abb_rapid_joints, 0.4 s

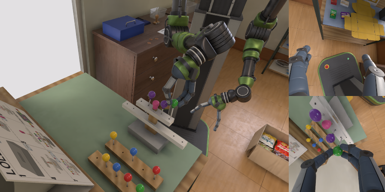R joints -28 12 108 -51 -96 -111, 560 -94 1031, 27 -8 -96, -55 81 -22, 15, tips 0 -16 145, 12 16 146, -12 16 146. L joints 0 -30 85 65 -67 23, 255 83 705, 44 -33 -83, -38 -91 16, 126, tips 0 75 145, 12 -74 147, -12 -74 147. Torso joints 710. Base. Camera 1063 -89 1455, -74 -16 -65, -29 95 10
T_ROB_R: MoveAbsJ [-27.9,11.8,108.1,-50.9,-95.6,-110.6], vmax, fine, tool0;
T_ROB_R: g_MoveTo 15.0;
T_ROB_R: Set_thumb [0.0,-15.9,145.2];
T_ROB_R: Set_index [11.5,16.3,145.7];
T_ROB_R: Set_middle [-11.5,16.1,145.6];
T_ROB_L: MoveAbsJ [0.0,-30.1,84.9,65.5,-67.2,23.0], vmax, fine, tool0;
T_ROB_L: g_MoveTo 126.1;
T_ROB_L: Set_thumb [0.0,75.2,145.4];
T_ROB_L: Set_index [11.5,-74.1,146.5];
T_ROB_L: Set_middle [-11.5,-74.1,146.5];
Set_torso [709.9];
Set_base [0.0,0.0,0.0];

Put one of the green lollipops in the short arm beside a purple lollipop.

T_ROB_R: MoveAbsJ [-29.9,11.3,106.6,-55.2,-94.3,-109.1], vmax, fine, tool0;
T_ROB_R: g_MoveTo 0.5;
T_ROB_R: Set_thumb [0.0,4.0,136.3];
T_ROB_R: Set_index [11.5,0.3,140.3];
T_ROB_R: Set_middle [-11.5,0.2,140.3];
Set_base [0.1,-0.1,0.0];
